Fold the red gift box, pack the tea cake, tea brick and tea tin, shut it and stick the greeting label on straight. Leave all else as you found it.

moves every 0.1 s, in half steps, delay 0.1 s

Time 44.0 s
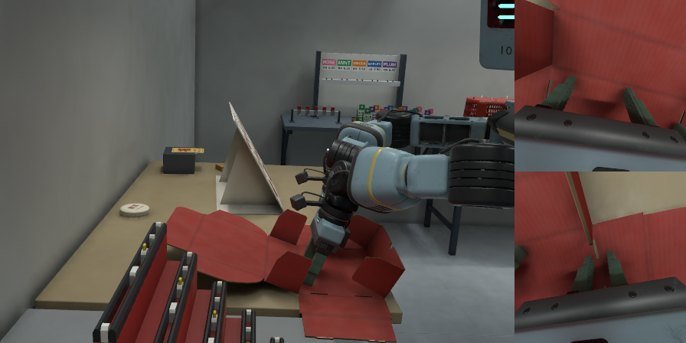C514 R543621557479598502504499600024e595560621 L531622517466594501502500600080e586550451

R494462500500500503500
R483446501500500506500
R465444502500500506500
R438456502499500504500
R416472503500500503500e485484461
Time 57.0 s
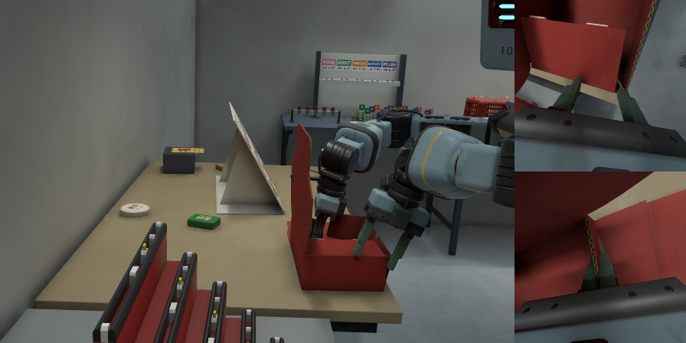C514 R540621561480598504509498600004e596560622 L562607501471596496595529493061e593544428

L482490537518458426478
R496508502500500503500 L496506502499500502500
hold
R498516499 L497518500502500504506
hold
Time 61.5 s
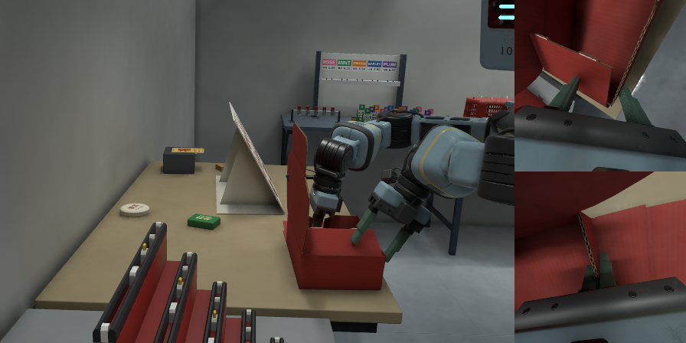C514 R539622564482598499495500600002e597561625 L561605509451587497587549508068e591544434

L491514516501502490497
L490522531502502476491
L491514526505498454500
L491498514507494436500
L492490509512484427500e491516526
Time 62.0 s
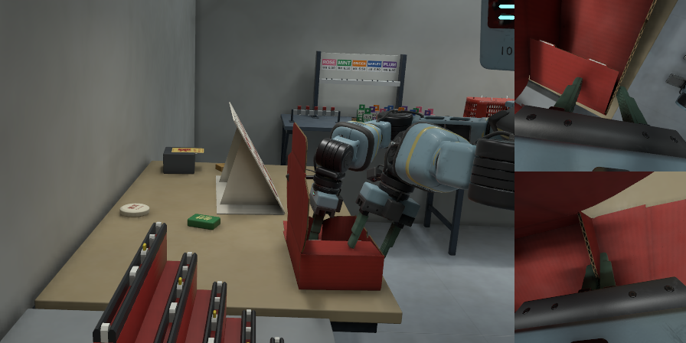C514 R539622564482598499495500600002e597561624 L561607513468595498594532508059e589546438

L491488511514468431480e489522535
L481494513513442453500e493516523
L474504512504420480485e498504512
L474508506492422501500
L479510503484436513493
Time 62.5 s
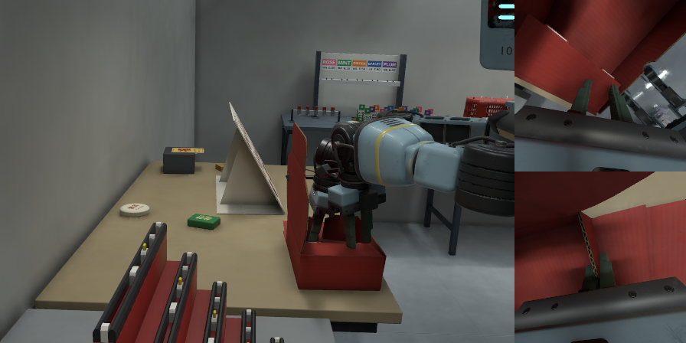C514 R539622564482598499495500600002e597561624 L557604517513599507582485555030e587549445

L480510502480440517500
L484510500477442518503
L484508494471446515500e498474540
L485506490467448511504e499474554
L485502490465448510500e500480562
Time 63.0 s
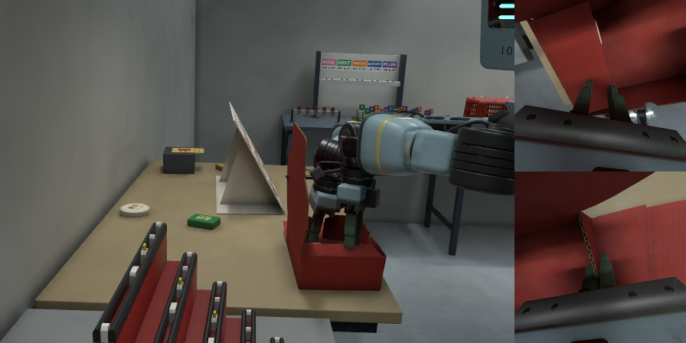C514 R539622564482598499495500600002e597561624 L554606516498599487542512590030e587544452

L488502490468448510521
L492500478479448506500
L497502466495452503524
L498506459511470512500
L497514463521492525497
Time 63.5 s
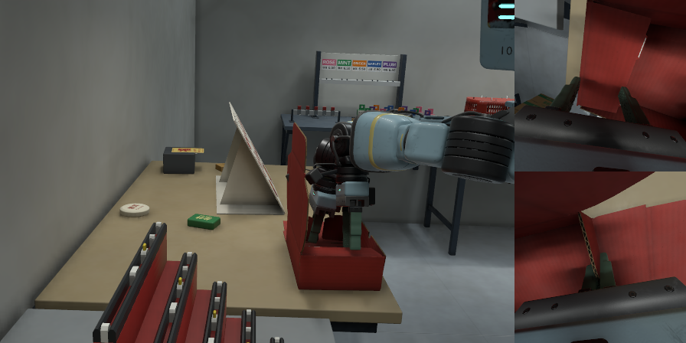C514 R539622564482598499495500600002e597561624 L553605510502595470497530595068e587542460

L496526473528502532500e516494398
L496534486531504531500
L497526495520504520500
L496514499
hold
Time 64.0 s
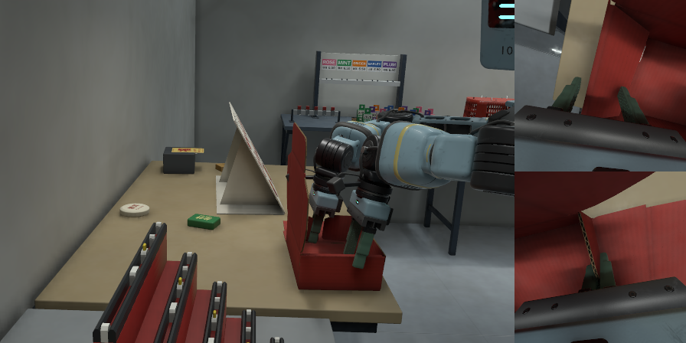C514 R539622564482598499495500600002e597561624 L553609506479598492493507600062e590542439

hold
hold
hold
L492526501508502512480
L486544504513502524475
L489548501509502526500
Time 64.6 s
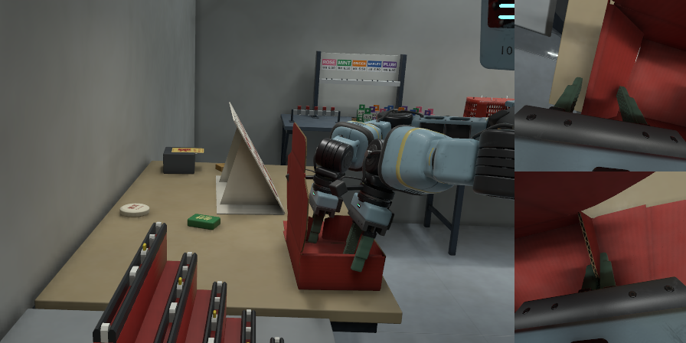C514 R539622564482598499495500600002e597561624 L552612506473596496493502600051e590543437

L490538499502502525489
L493530499498502521500e499506502
L496526499497500516490e499502502
L498516496499500507500
L498514493500500500490
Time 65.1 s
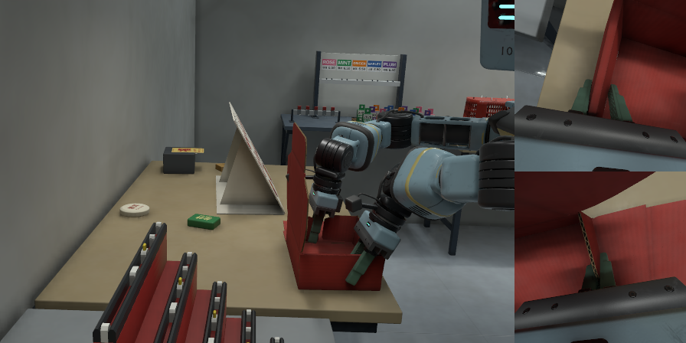C514 R539622564482598499495500600002e597561624 L551619506454589498493498600028e590546435

L499514492498500499490
L498514490497500497490
L499516489495500496490
L499516489494500498490
L499516489493500496490
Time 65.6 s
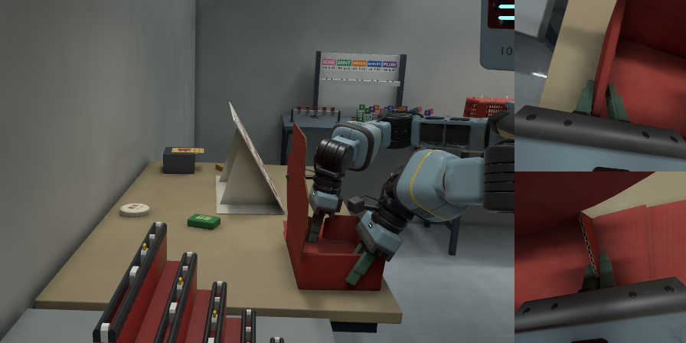C514 R539622564482598499495500600002e597561624 L551619505453588501494496600021e591546432

L499516489494500495490
L498516490494500495491
L499516492494500495492
L498516493494500495492
L498516493495500496493
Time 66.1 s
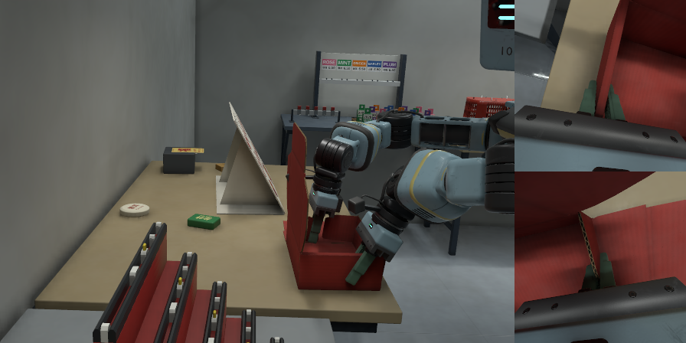C514 R539622564482598499495500600002e597561624 L551619504453588500494497600013e591546431

L498516496495498496494
L498516496498498496495
L497516497498498496495
L497520497498498496497
L497530497
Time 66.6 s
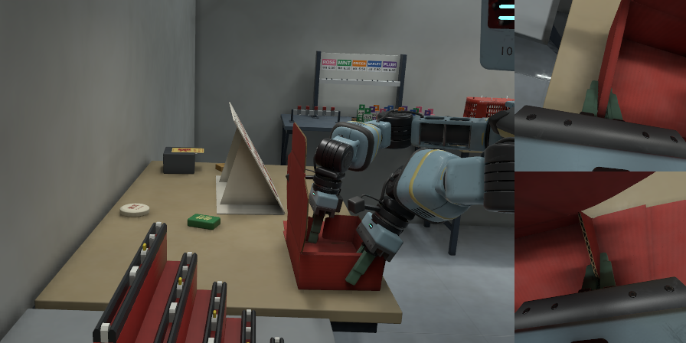C514 R539622564482598499495500600002e597561624 L551619503453588498494499600009e591546432

L496540499
L496550499
L494554498501498496504
L493550499
L493550499500498500515
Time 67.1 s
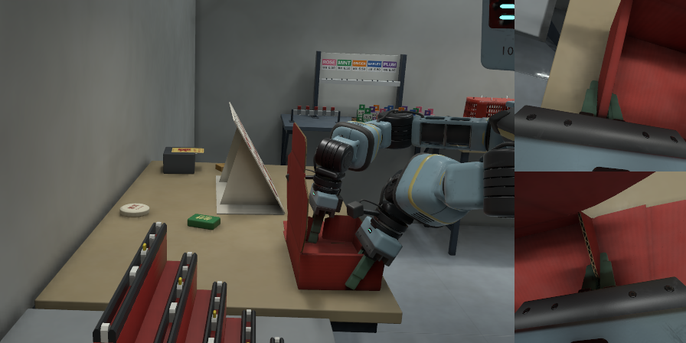C514 R539622564482598499495500600002e597561624 L551621503455589499494499600010e591548432

L491548498500498500500
hold
hold
L490534497
L493514496e499496504
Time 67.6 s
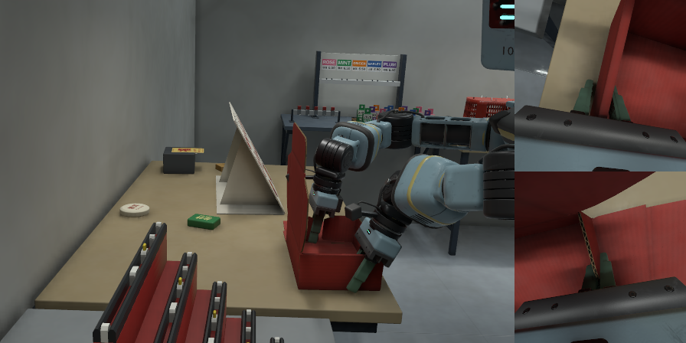C514 R539622564482598499495500600002e597561624 L552622504457590499494498600025e591549432

L494496495497498500497
L491486498500500487500
L492484501502500479500
L495492503502500486500
L496498502
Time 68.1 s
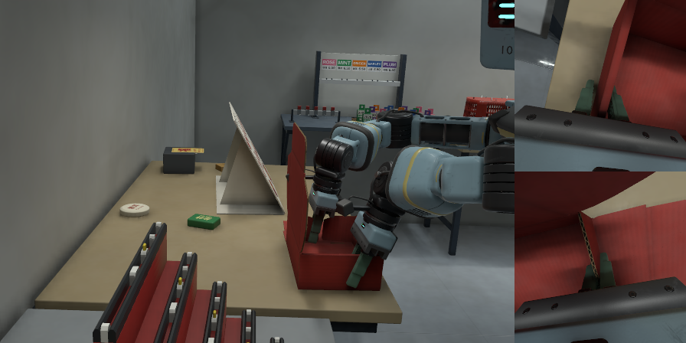C514 R539622564482598499495500600002e597561624 L551619503467594499493499600022e591546432

hold
L494502500500500500478
hold
L496504502
hold
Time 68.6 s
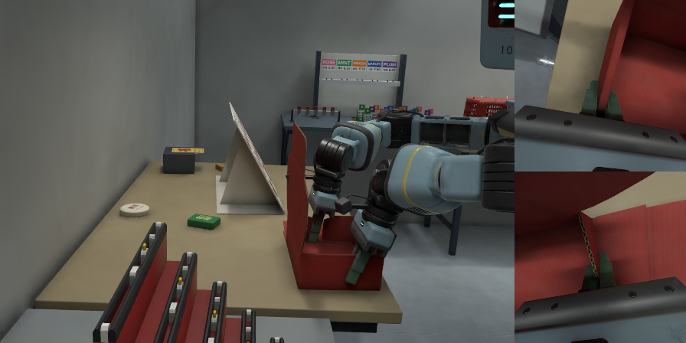C514 R539622564482598499495500600002e597561624 L551619503467595499493499600010e591546432

hold
hold
R502540501499498492523
hold
hold
hold
